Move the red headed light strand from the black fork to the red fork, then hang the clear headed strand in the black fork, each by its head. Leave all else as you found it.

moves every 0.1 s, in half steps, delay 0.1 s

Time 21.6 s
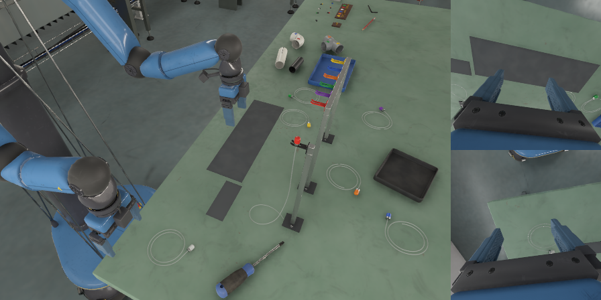C547 R433672337500600500543500590094e364638369 L507659429513599494543500590061e429629462

L522438417491502482465
L524438417491500482500
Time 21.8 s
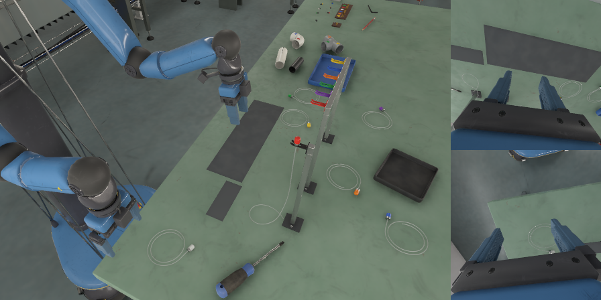C547 R433672337500600500543500590094e364638369 L510652420520598491543500590034e431627458

L524438417491500482500
L522438417489500482500
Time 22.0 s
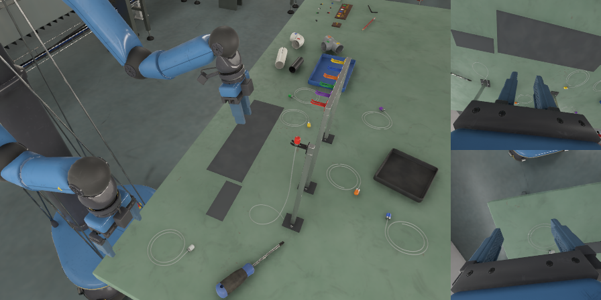C547 R433672337500600500543500590094e364638369 L512645410526596487543500590034e433624453

L522438417489500482500
L522438417491502482500
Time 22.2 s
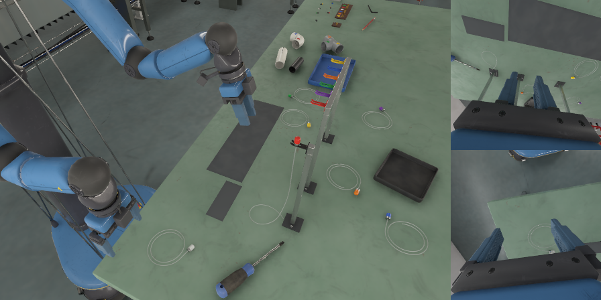C547 R433672337500600500543500590094e364638369 L514640403532594485543500590034e434621449

L522438417491502482500
L522438417490500480500
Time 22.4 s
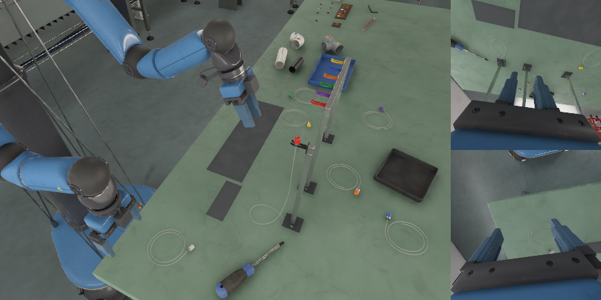C547 R433672337500600500543500590094e364638369 L517631391539590481544500590034e436617444

L522436417490500480500
L522436419491500482500
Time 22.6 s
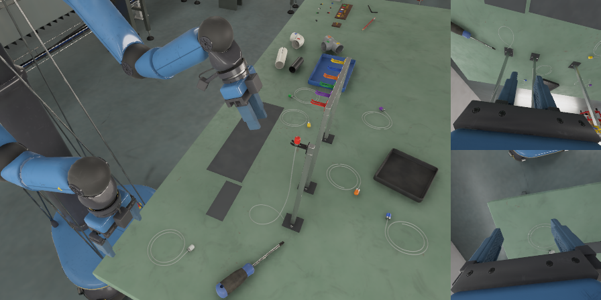C547 R433672337500600500543500590094e364638369 L519626384544587478544500590034e437613439

L522436419491500482500
L523436419490502480500
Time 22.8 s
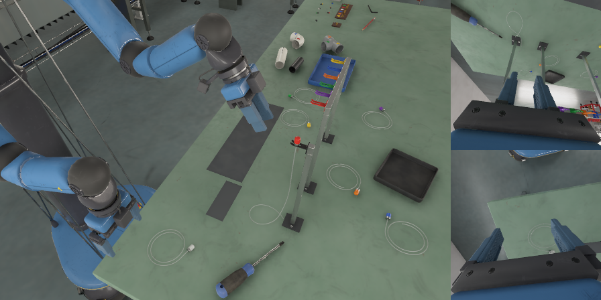C547 R433672337500600500543500590094e364638370 L522617373552582475544500590034e438608434

L523442426490502480500
L524452436490500480500
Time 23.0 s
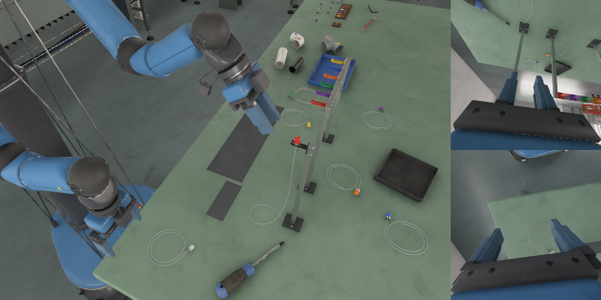C547 R433672337500600500543500590094e364638370 L525611365558577472544500590034e439604430

L521468457491500482500
L516484478494502487500
